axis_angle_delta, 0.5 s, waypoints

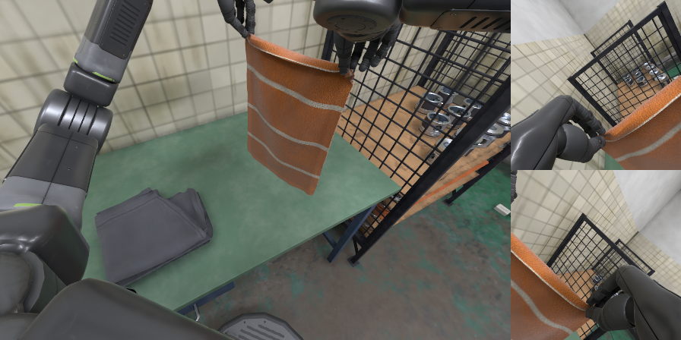R 494 14 1310, 39 -7 -92, 91 -15 39, 0, tips 16 39 125, 22 53 126, 5 51 124, -12 47 121, -28 49 109. L 595 244 1309, 34 -20 -92, -80 46 -39, 0, tips 16 -40 124, 22 -54 126, 5 -55 127, -13 -47 122, -28 -49 109. Base. Head 20 49. Camera 67 29 1480, 62 23 -75, 34 -94 0

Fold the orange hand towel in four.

right position: 4.3 -1.9 -0.4; rotation: -0.21 -0.98 -0.03 2.1; gripper: 0.0; thumb: 0.4 4.0 -2.3; index: -0.3 -2.6 -1.2; middle: 0.0 -0.8 -0.5; ring: 0.0 0.0 0.0; little: 0.1 -0.1 0.0
left position: 4.2 -1.9 -0.4; rotation: -0.47 -0.88 -0.03 1.8; thumb: 0.4 -3.7 -2.1; index: -0.4 2.3 -1.1; middle: 0.0 1.4 -0.7; ring: 0.0 -0.1 0.0; little: 0.0 0.0 0.0
base: 0.0 0.0 0.0
head: -0.2 -0.1
